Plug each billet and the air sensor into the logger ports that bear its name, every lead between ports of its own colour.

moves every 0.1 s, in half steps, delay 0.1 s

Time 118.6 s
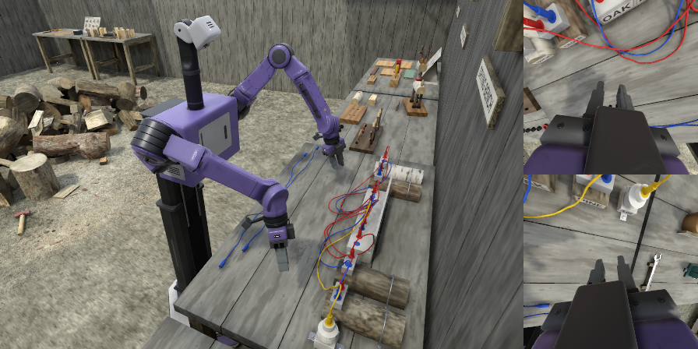C532 R515680415511593466500465406026e439582428 L587687569528596505415527454025e523569588

R459516571491468541503 L496506628538524512503
R460516569490468539500 L495506627537524510500
R461516571490468539500 L496506628537524510500
R461516571490470539500 L493506627537524510500
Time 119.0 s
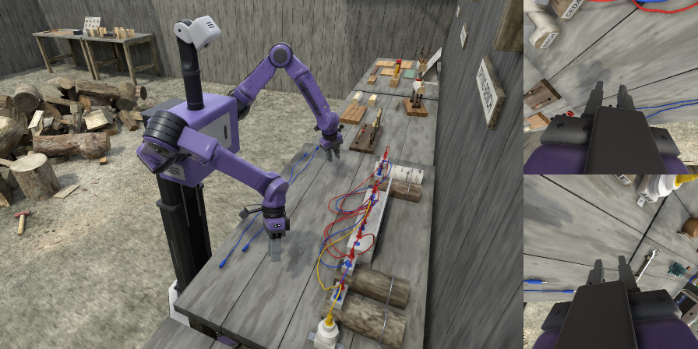C532 R508683428496592460528463411029e446579434 L586688592523594523408529474028e523569592

R461516571491470541500e552496539 L495506627538524512500
R461516571491470541500 L495506627538524512500
R461516571492470539500 L495506627538524512500
R461516571492470539500 L495506627537524510500
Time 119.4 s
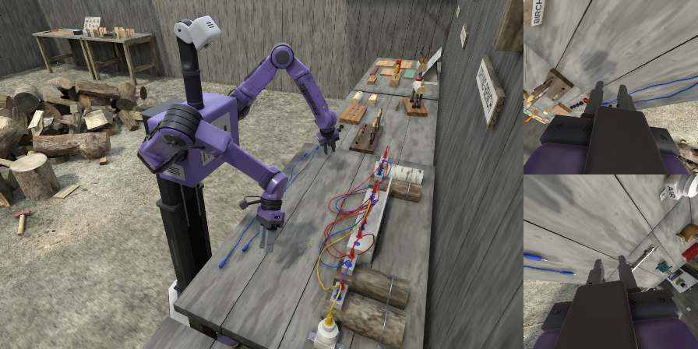C532 R501685439483587453550467420029e454578441 L585689612521590539404526493028e525571592

R461516571490470539503 L495506625537524510503
R463516570490470539500e559512554 L495506625537524510500e523522481
R463516570490470539500 L495506625537524510500
R463518570491470541500 L495506627537524510500
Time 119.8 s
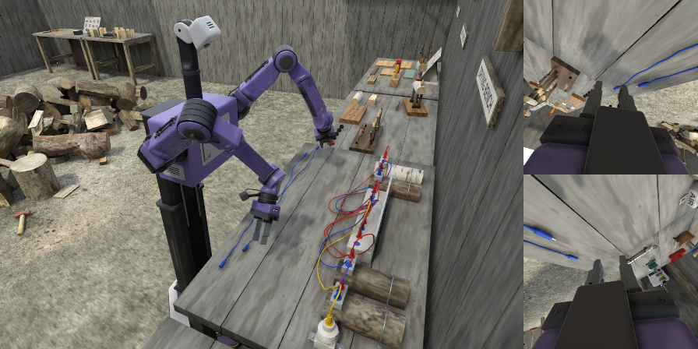C532 R495688451474579445569475432032e464579450 L584690633522581554402519511031e528574590

R463520570491470541500 L497506624537524510500
R465524569491470541500 L497506624537524510500
R467530569492470539500e558540564 L496510622537524510500e544576444
R468540566492472537500e556550563 L495518625536522511500e549590458
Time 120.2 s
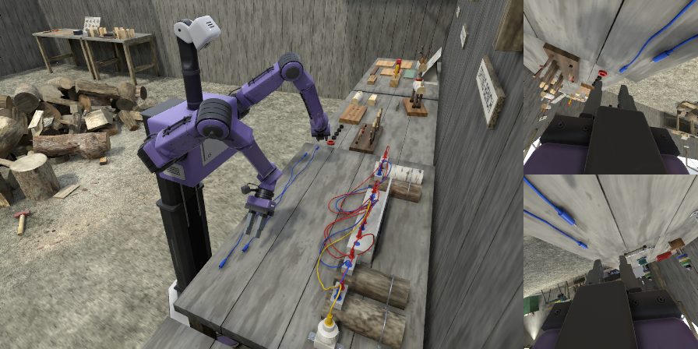C532 R489692462467569436583489446032e473584461 L583692653525570566404509527031e534582583

R469550562492474532500 L494530623531520510500e547584503
R474556547494480525500 L496546603524514509500
R484556533497488516500e538566523 L496560580517510505500
R491550518499494509500e526558502 L499562547
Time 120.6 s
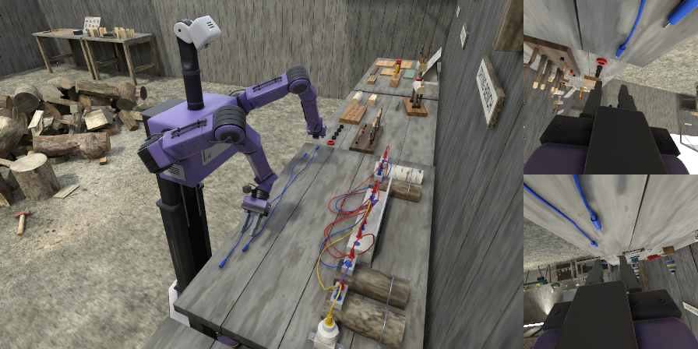C532 R486699469465562430589499455032e481593470 L582697668527563572406501535031e541595585

R496542506e517550488 L499554522
Re509530489 L499534504502502499500
hold
R499504498
